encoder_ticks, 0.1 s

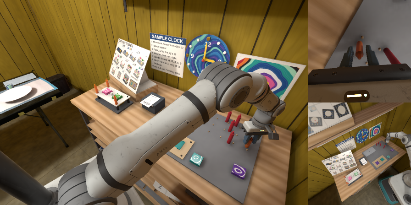R joints 11 58 69 0 53 -64, 726 -130 53, 0 0 -100, -80 60 0, 30. Torso joints 557. Camera 114 -206 660, 46 63 -63, 79 -61 -4
2173,2708,2829,2047,2655,1316,30,557

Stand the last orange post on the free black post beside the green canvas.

2174,2705,2835,2049,2647,1319,0,557
